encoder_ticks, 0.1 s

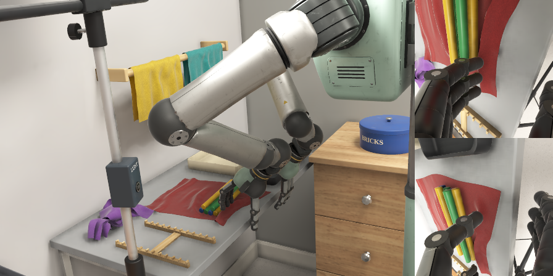R joints 76 -9 -143 114 -85 -64 57, 380 -71 795, 64 1 -77, -77 0 -64, 61, tips 0 -10 144, 23 73 147, 0 69 148, -23 70 147. L joints 60 32 -128 120 17 -83 106, 404 95 801, 65 1 -76, -76 -1 -65, 83, tips 0 91 137, 23 -10 147, 0 -9 147, -23 -10 147. Torso joints 801. Base. Camera -245 1092 1393, 55 -78 -31, -83 -55 -9
2908,1942,417,3342,1080,1323,2699,61,0,-10,144,23,73,147,0,69,148,-23,70,147,2734,2412,589,3409,2237,1106,3252,83,0,91,137,23,-10,147,0,-9,147,-23,-10,147,801,0,0,2048

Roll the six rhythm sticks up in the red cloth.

2907,1942,417,3338,1085,1322,2693,62,0,-10,144,23,73,147,0,71,148,-23,71,147,2733,2411,588,3406,2238,1108,3252,83,0,92,137,23,-10,147,0,-9,147,-23,-10,147,801,0,0,2048
